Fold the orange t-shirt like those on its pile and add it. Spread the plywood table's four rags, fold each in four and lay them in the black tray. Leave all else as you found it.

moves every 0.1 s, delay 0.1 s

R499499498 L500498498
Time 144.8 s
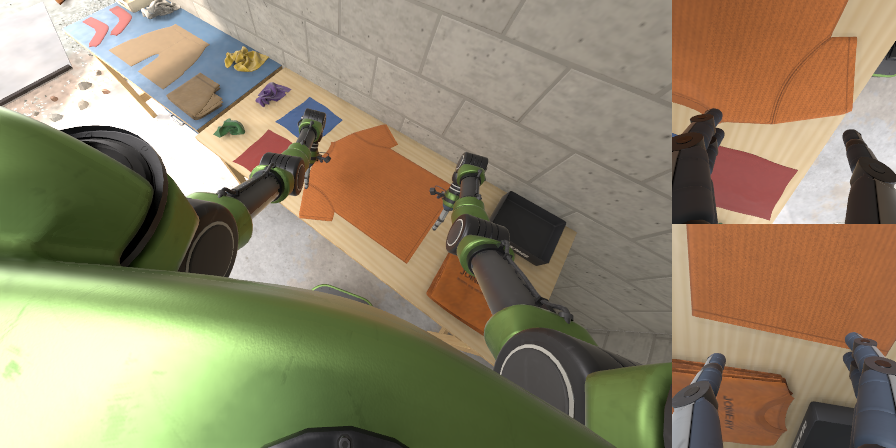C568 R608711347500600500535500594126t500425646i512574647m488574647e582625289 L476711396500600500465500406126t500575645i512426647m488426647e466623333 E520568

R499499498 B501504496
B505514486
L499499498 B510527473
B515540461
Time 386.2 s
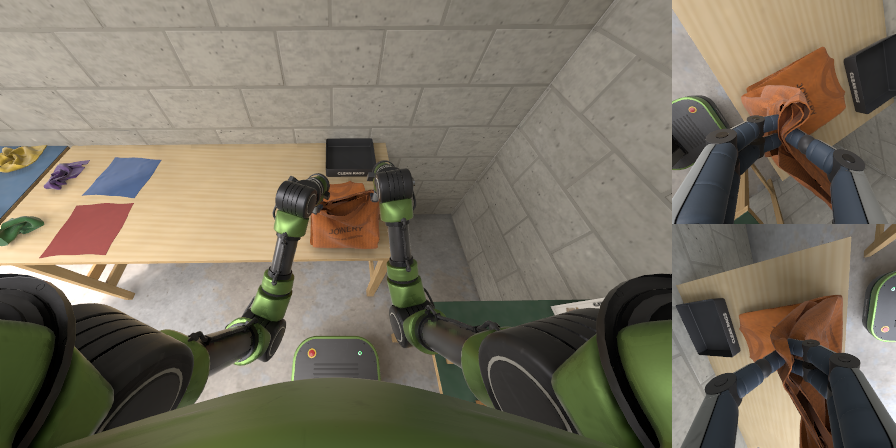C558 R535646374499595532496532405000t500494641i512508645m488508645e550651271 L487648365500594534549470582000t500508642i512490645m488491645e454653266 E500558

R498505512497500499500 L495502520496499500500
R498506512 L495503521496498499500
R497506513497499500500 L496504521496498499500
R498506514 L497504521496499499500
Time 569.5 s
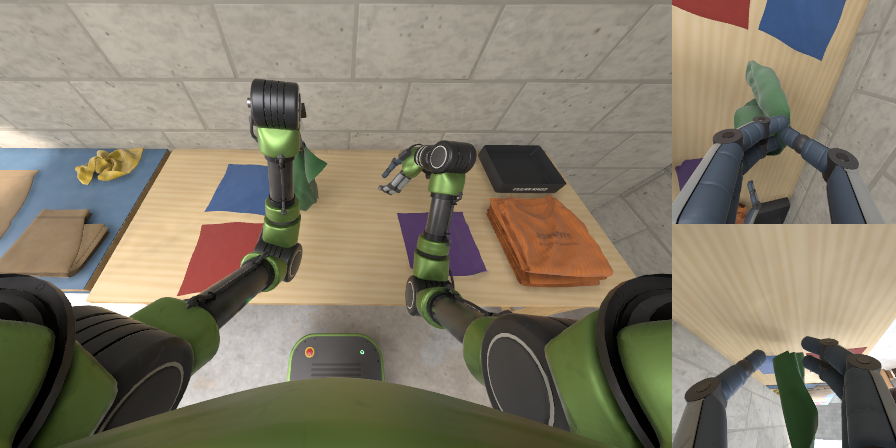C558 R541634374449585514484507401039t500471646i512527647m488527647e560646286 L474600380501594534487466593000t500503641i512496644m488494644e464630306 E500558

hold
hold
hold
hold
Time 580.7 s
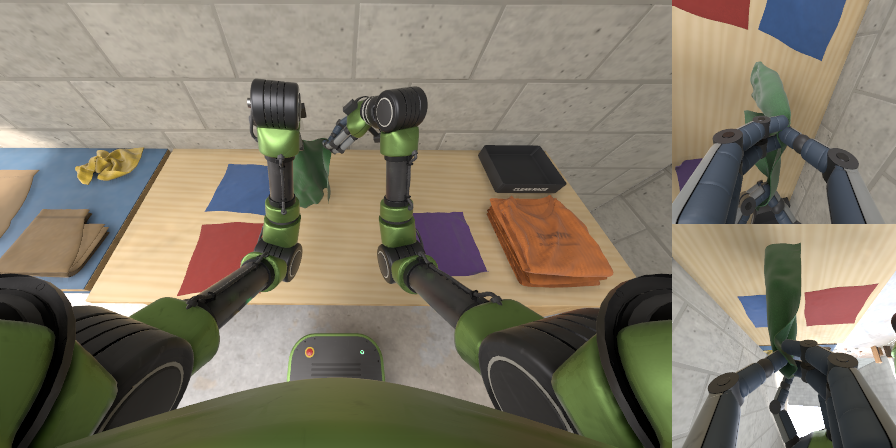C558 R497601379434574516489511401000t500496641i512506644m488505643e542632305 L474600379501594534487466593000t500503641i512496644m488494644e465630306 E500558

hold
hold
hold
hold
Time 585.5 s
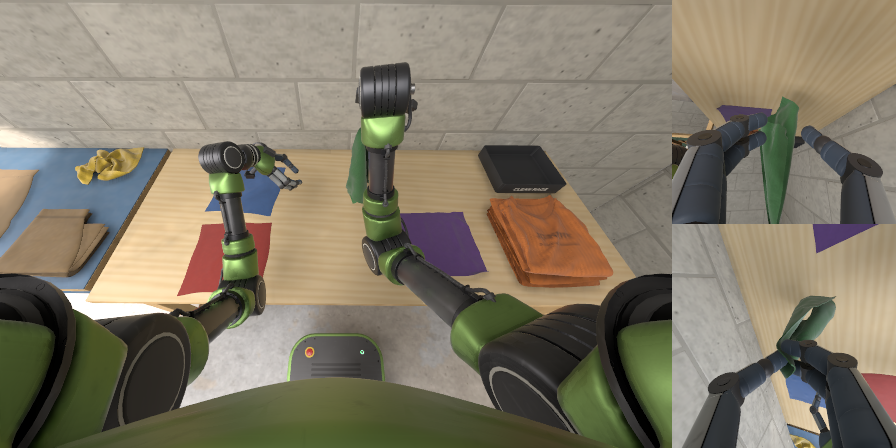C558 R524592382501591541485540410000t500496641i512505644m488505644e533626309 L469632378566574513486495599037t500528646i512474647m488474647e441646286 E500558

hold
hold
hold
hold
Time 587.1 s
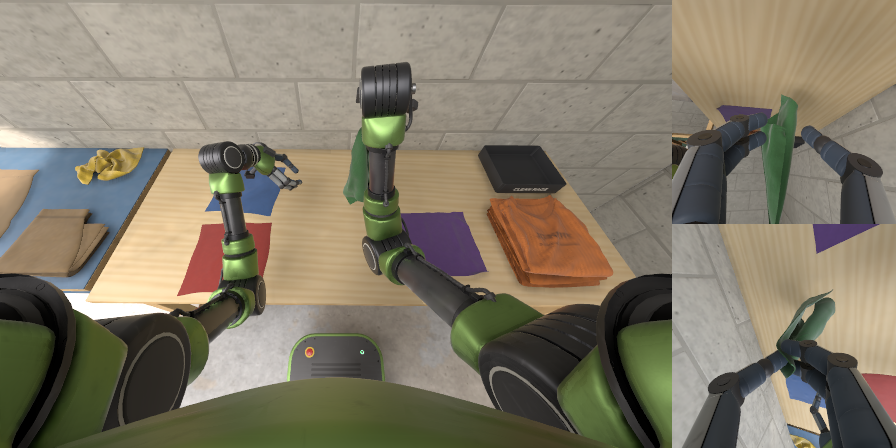C558 R524592382501591541485540410000t500496641i512505644m488505644e533626309 L469632378566574513486495599037t500528646i512474647m488474647e441646286 E500558

hold
hold
hold
hold
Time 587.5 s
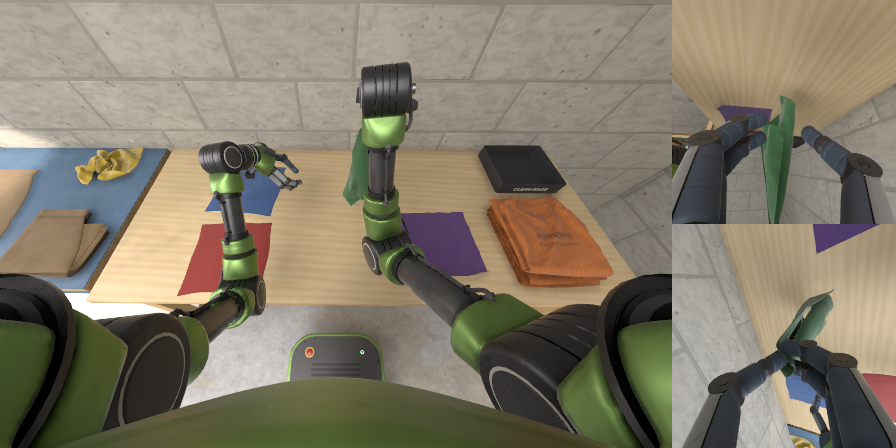C558 R524592382501591541485540410000t500496641i512505644m488505644e533626309 L469632378566574513486495599037t500528646i512474647m488474647e441646286 E500558

hold
hold
hold
hold
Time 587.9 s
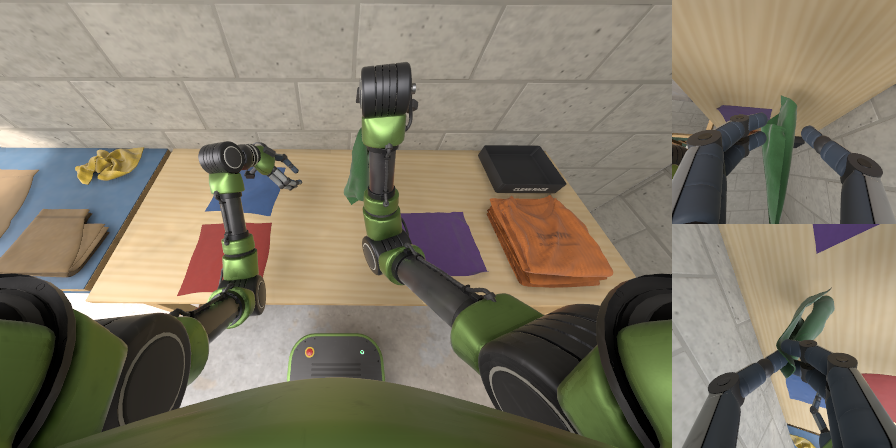C558 R524592382501591541485540410000t500496641i512505644m488505644e533626309 L469632378566574513486495599037t500528646i512474647m488474647e441646286 E500558

hold
hold
hold
hold
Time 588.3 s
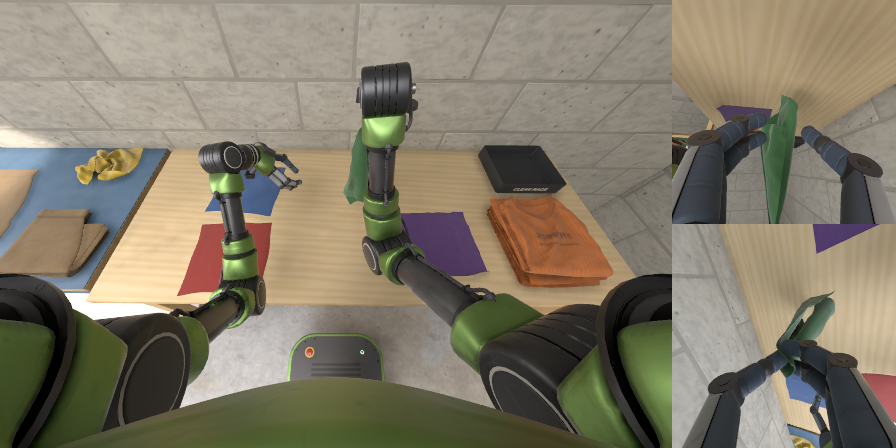C558 R524592382501591541485540410000t500496641i512505644m488505644e533626309 L469632378566574513486495599037t500528646i512474647m488474647e441646286 E500558

hold
hold
hold
hold
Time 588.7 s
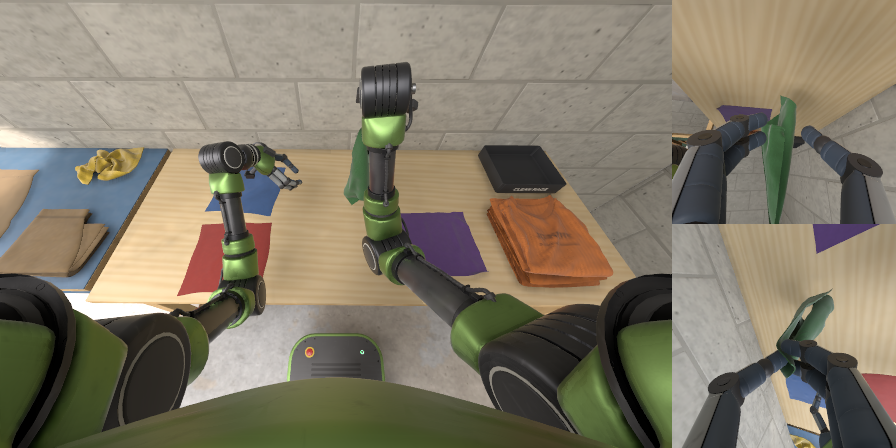C558 R524592382501591541485540410000t500496641i512505644m488505644e533626309 L469632378566574513486495599037t500528646i512474647m488474647e441646286 E500558

hold
hold
hold
hold
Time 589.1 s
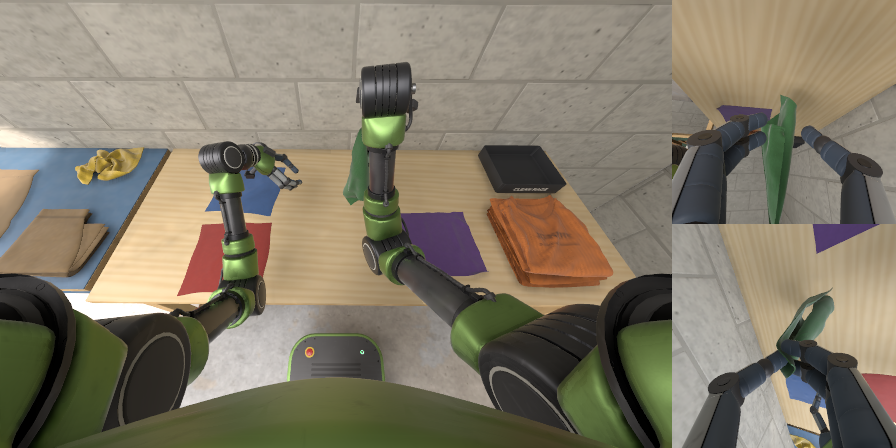C558 R524592382501591541485540410000t500496641i512505644m488505644e533626309 L469632378566574513486495599037t500528646i512474647m488474647e441646286 E500558

hold
hold
hold
hold
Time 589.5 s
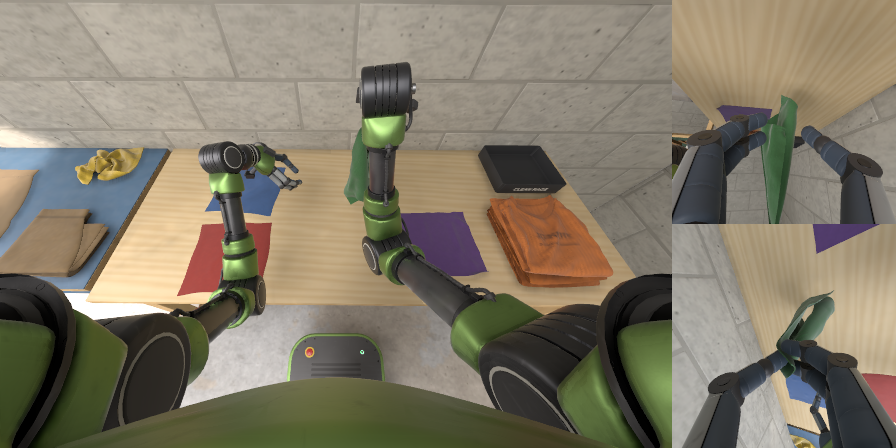C558 R524592382501591541485540410000t500496641i512505644m488505644e533626309 L469632378566574513486495599037t500528646i512474647m488474647e441646286 E500558

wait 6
L504496501500501498500
L509493504500501496500i500499500
L516488508500502492500
L522484511500503489500m500499500
L526482513500504486500
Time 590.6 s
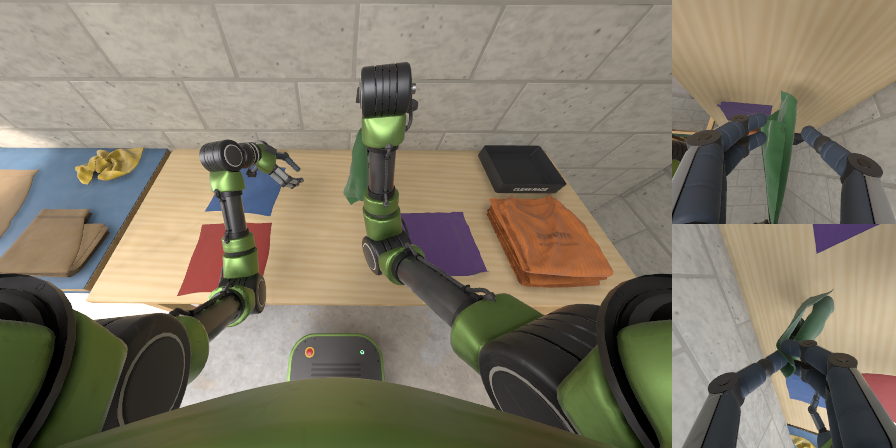C558 R524592382501591541485540410000t500496641i512505644m488505644e533626309 L471630379569572512486496599038t500528646i512473647m488474647e442645288 E500558

L528481513500504485500t500501500
L529481513500504484500
L530482512500505483500
L531484510501505481500
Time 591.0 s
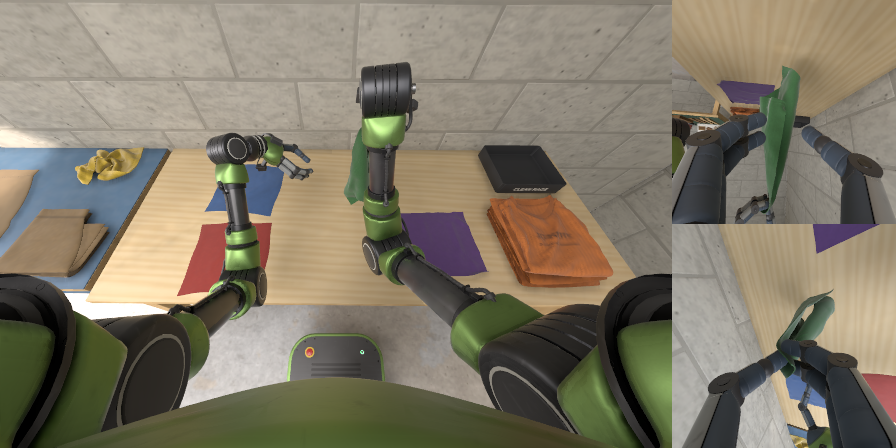C558 R524592382501591541485540410000t500496641i512505644m488505644e533626309 L479624383579560509490498600039t500528646i512473647m488473647e442643292 E500558

L533486508501505481500
L535489505501504485500
L537490503
L537491502
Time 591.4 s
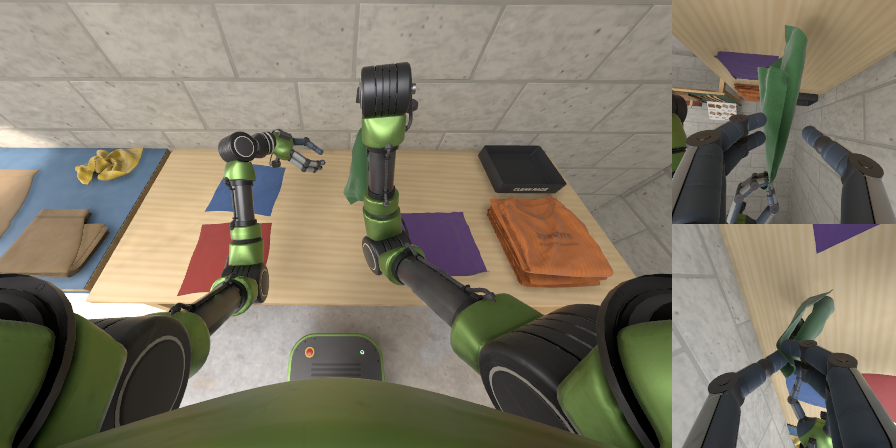C558 R524592382501591541485540410000t500496641i512505644m488505644e533626309 L490620386590544504496499600039t500529646i512473647m488473647e444642293 E500558

L538493501
L538494500
L538495498
L536496492
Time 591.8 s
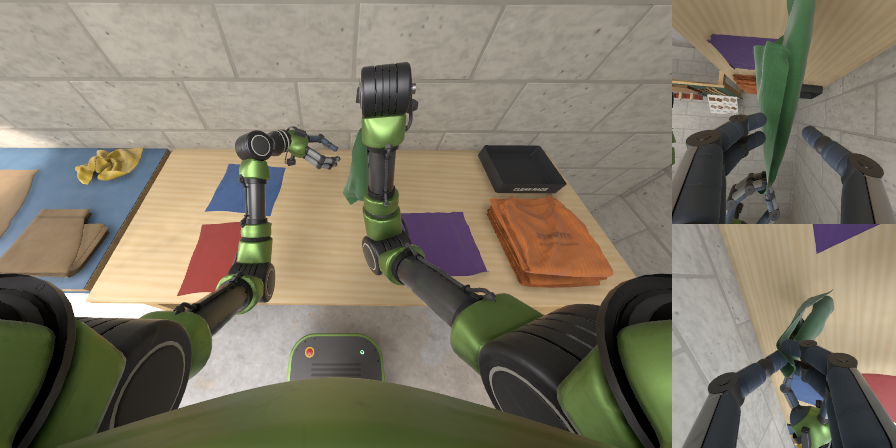C558 R524592382501591541485540410000t500496641i512505644m488505644e533626309 L503617387591541504497499600039t500529646i512473647m488473647e449641295 E500558

L532498484
L529498476
L525499472
L521499474
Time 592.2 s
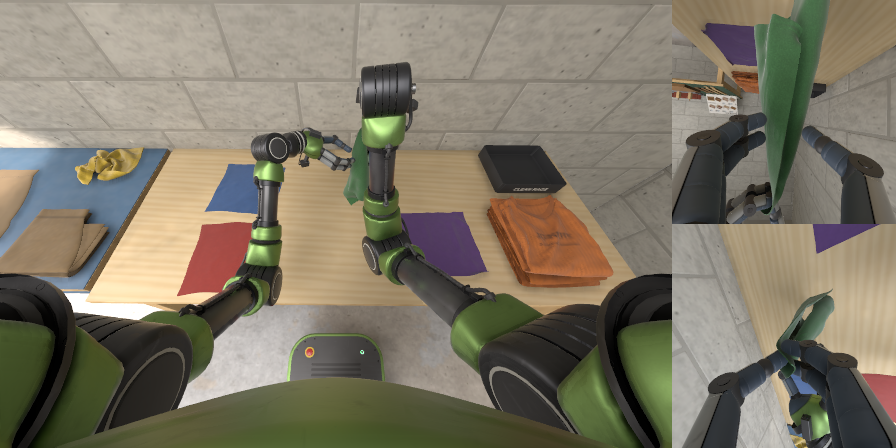C558 R524592382501591541485540410000t500496641i512505644m488505644e533626309 L512617383591541504496499600039t500529646i512473647m488473647e452642292 E500558

L516499479
L510499486
hold
hold
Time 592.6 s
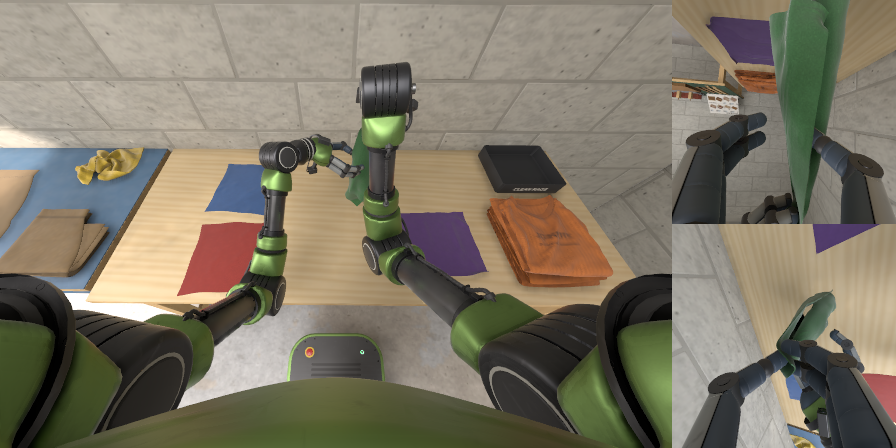C558 R524592382501591541485540410000t500496641i512505644m488505644e533626309 L517617377591541504496499600039t500529646i512473647m488473647e454645288 E500558

hold
L500500498
hold
hold
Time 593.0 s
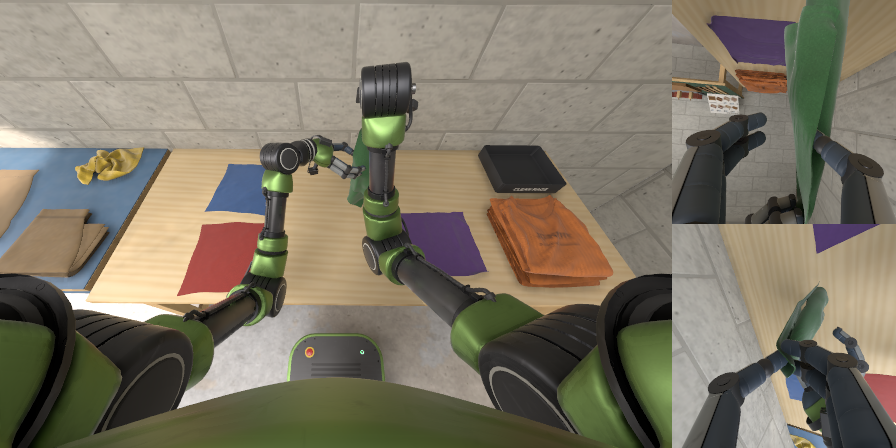C558 R524592382501591541485540410000t500496641i512505644m488505644e533626309 L518616376591541504496499600039t500529646i512473647m488473647e454645288 E500558

hold
hold
hold
hold
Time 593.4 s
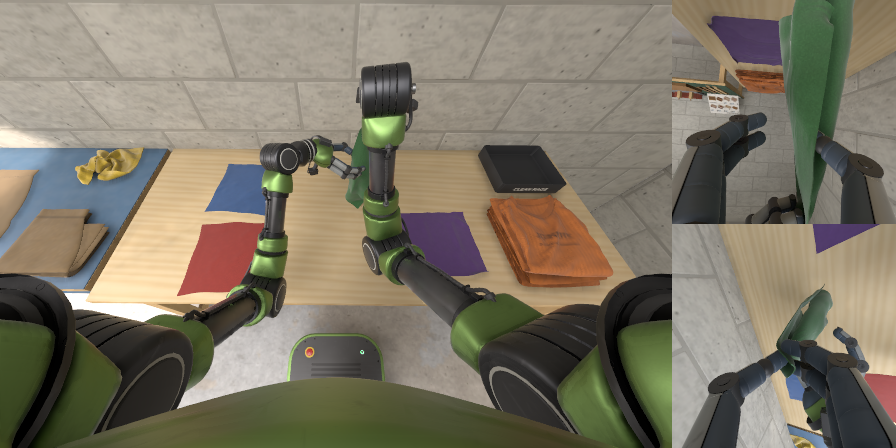C558 R524592382501591541485540410000t500496641i512505644m488505644e533626309 L518617376591541504496499600039t500529646i512473647m488473647e454645287 E500558

hold
hold
hold
hold
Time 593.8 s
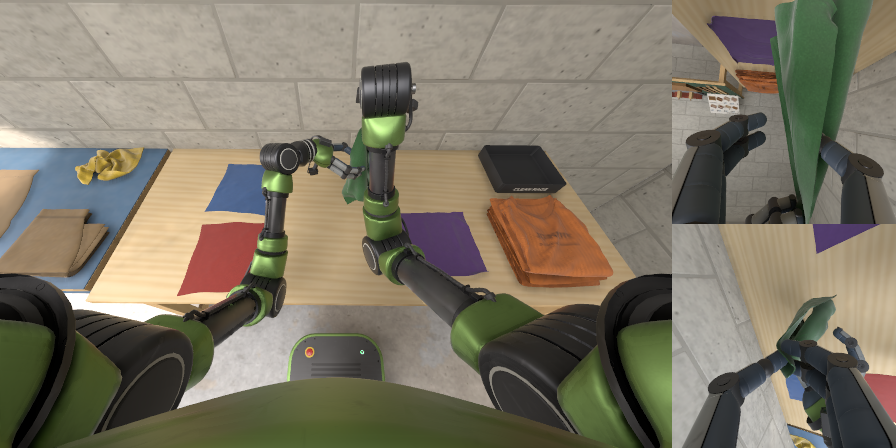C558 R524592382501591541485540410000t500496641i512505644m488505644e533626309 L518617376591541504496499600039t500529646i512473647m488473647e454645287 E500558

hold
hold
hold
hold
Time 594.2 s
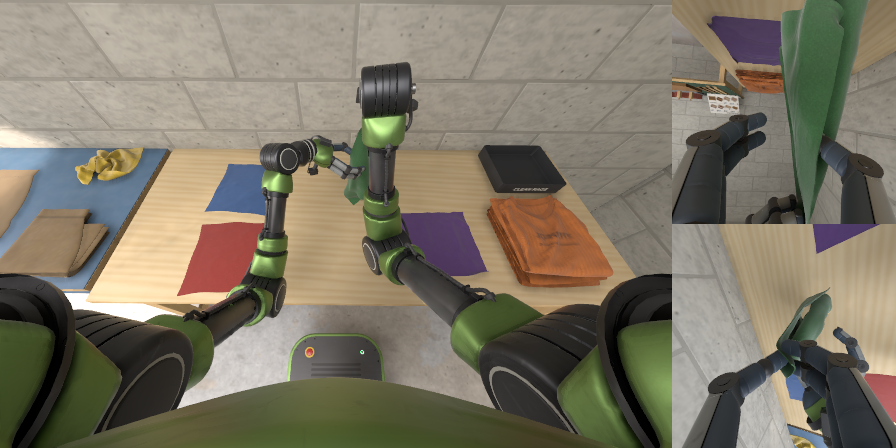C558 R524592382501591541485540410000t500496641i512505644m488505644e533626309 L518617376591541504496499600039t500529646i512473647m488473647e454645287 E500558

hold
hold
hold
hold
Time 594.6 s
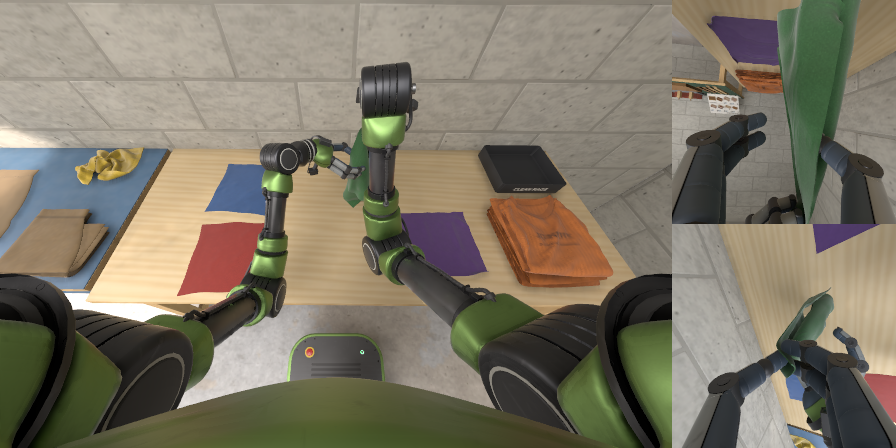C558 R524592382501591541485540410000t500496641i512505644m488505644e533626309 L518617376591541504496499600039t500529646i512473647m488473647e454645287 E500558

hold
hold
hold
hold
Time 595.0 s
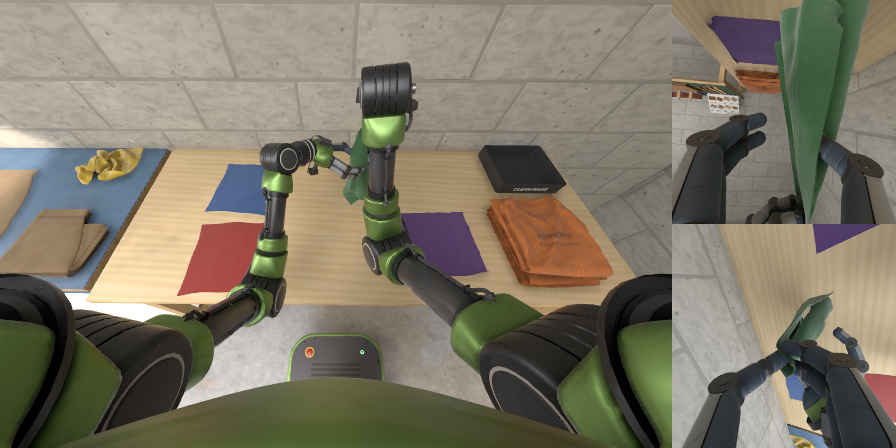C558 R524592382501591541485540410000t500496641i512505644m488505644e533626309 L518617376591541504496499600039t500529646i512473647m488473647e454645287 E500558

hold
hold
hold
hold
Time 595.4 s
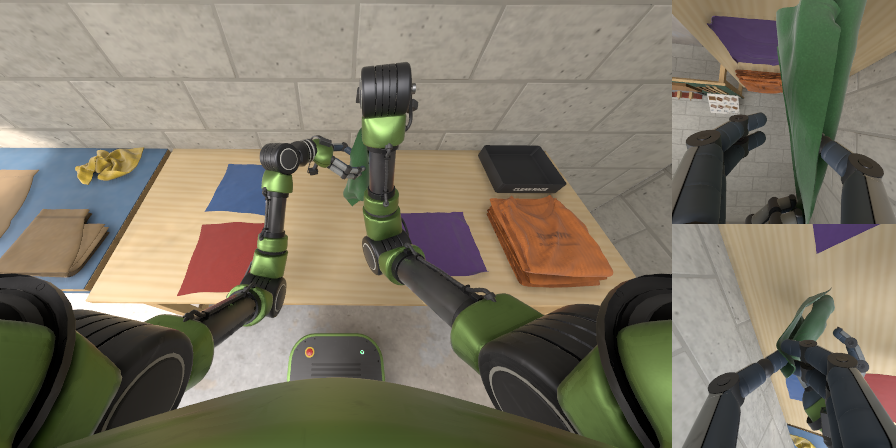C558 R524592382501591541485540410000t500496641i512505644m488505644e533626309 L518617376591541504496499600039t500529646i512473647m488473647e454645287 E500558

hold
hold
hold
hold
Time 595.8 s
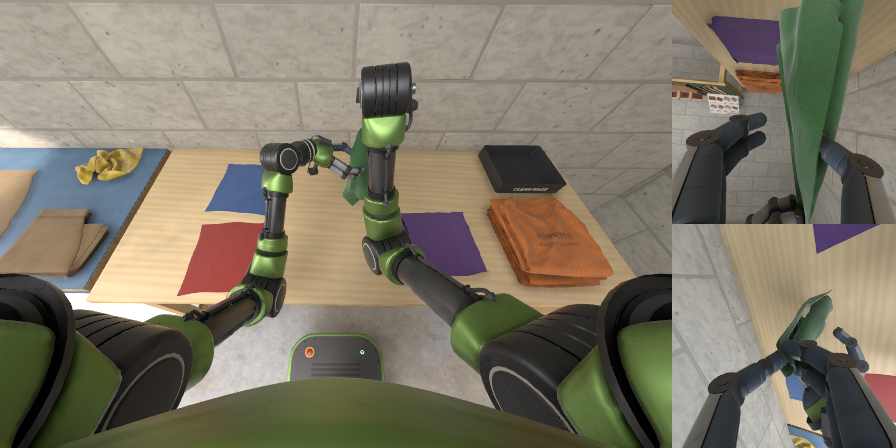C558 R524592382501591541485540410000t500496641i512505644m488505644e533626309 L518617376591541504496499600039t500529646i512473647m488473647e454645287 E500558

hold
hold
hold
hold
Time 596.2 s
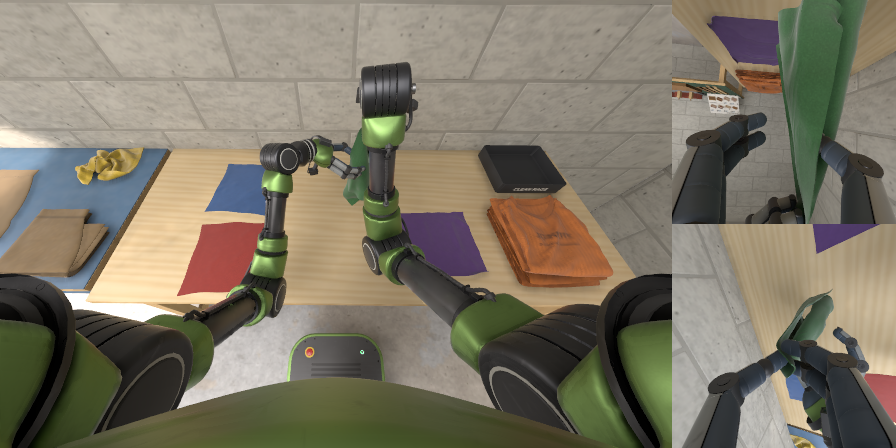C558 R524592382501591541485540410000t500496641i512505644m488505644e533626309 L518617376591541504496499600039t500529646i512473647m488473647e454645287 E500558

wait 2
L500503499
L500508500t500499500i500501500m500501500
L500515500
L499521500
L499525500t500495499i500503499m500503499
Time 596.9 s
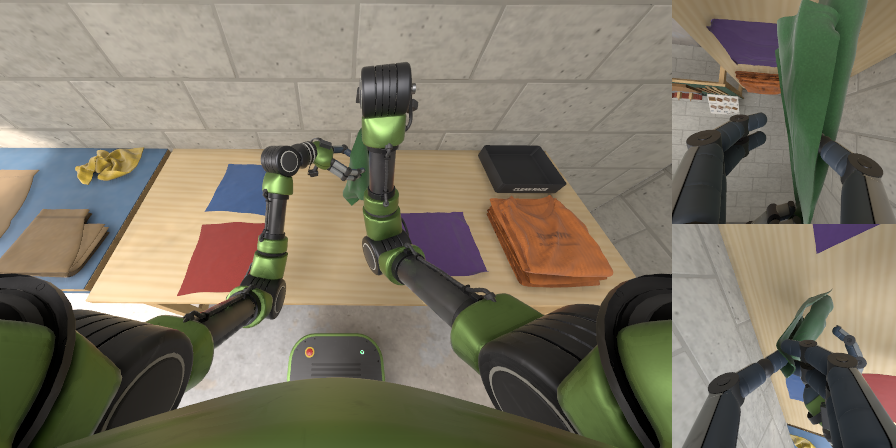C558 R524592382501591541485540410000t500496641i512505644m488505644e533626309 L518620376591541504497499600038t500528646i512473647m488473647e454645287 E500558

L498526500t500498500i500502500m500502500
L498527499t500495498i500504499m500504499
L498526499t500499500i500502500m500502500
L498526499t500496499i500503499m500503499
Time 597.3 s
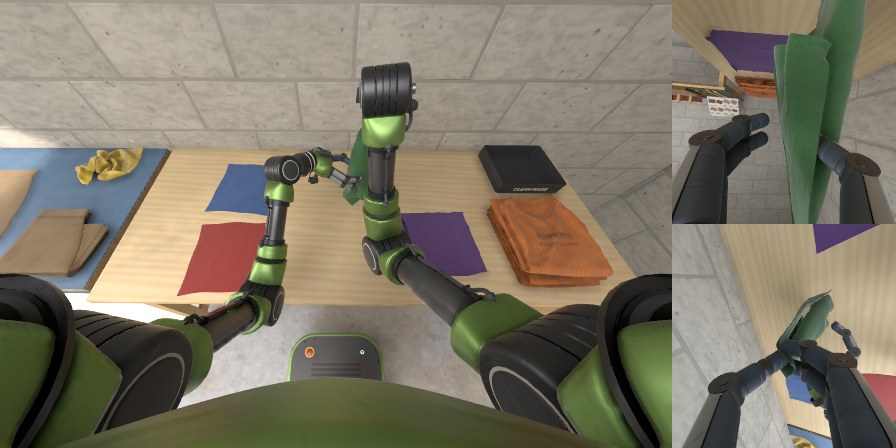C558 R524592382501591541485540410000t500496641i512505644m488505644e533626309 L517628376591541504497499600031t500524645i512476646m488476646e453647283 E500558

L498527498t500499501i500501501m500502501
L498527498t500495499i500504499m500504499
L498526498t500500501i500501501m500501501
L498523498t500496499i500503499m500503499
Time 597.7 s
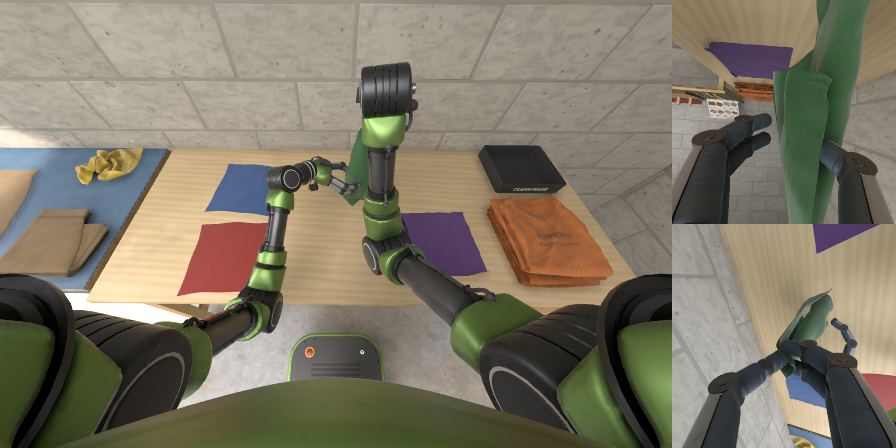C558 R524592382501591541485540410000t500496641i512505644m488505644e533626309 L516638376591541504496499600024t500521644i512479646m488479646e452649278 E500558

L498517498t500502501i500498501m500499501
L498511499i500499501
L499506499t500502501i500499501
hold
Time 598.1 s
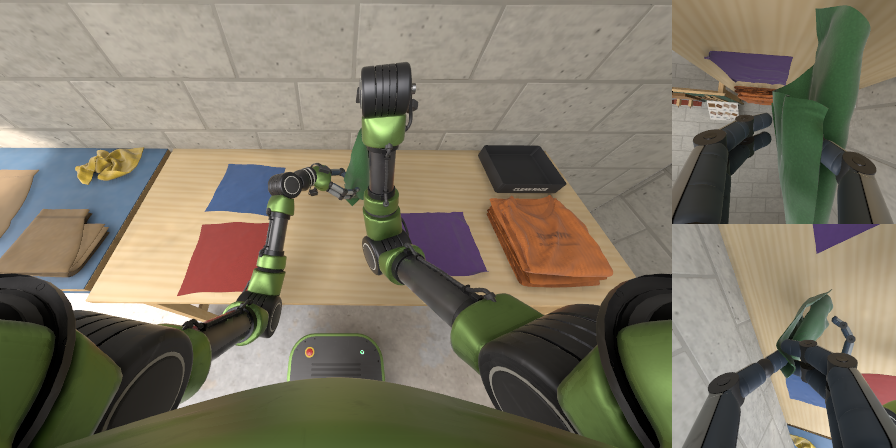C558 R524592382501591541485540410000t500496641i512505644m488505644e533626309 L516642376591541504496499600026t500522645i512478647m488479647e451650277 E500558

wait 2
L499500500i500501500m500501500
L498500501t500495499i500504499m500504499
L497501502t500497500i500504500m500504500
L497501503t500494498i500505499m500504499
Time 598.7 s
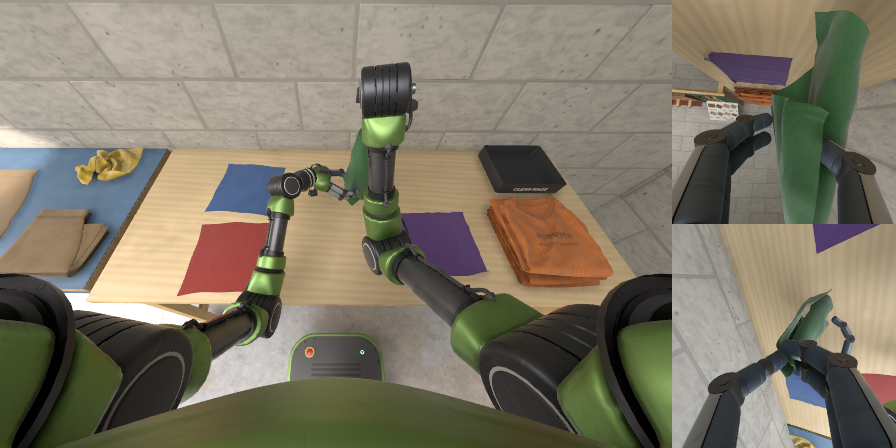C558 R524592382501591541485540410000t500496641i512505644m488505644e533626309 L515643376591541504496499600025t500521645i512479647m488480647e451650277 E500558

L497502503t500488495i500510497m500510497
L496502503t500496500i500505500m500504500
L496502502m500503501
L496501502t500502503i500501502m500501502
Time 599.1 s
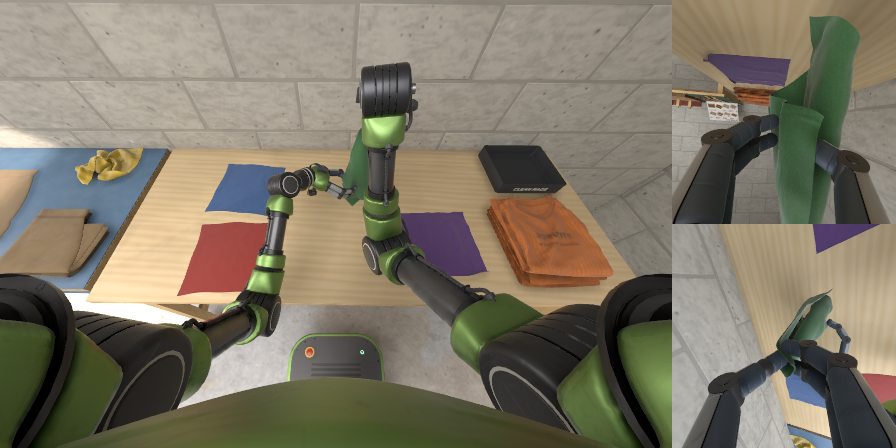C558 R524592382501591541485540410000t500496641i512505644m488505644e533626309 L514643378591541504496499600007t500512642i512488645m488487645e451650277 E500558

L497501502t500499502i500502501m500503501
L497501503t500497501i500505500m500505500
L497502503t500495500i500505500m500505500
L497502503t500494500i500505500m500505500
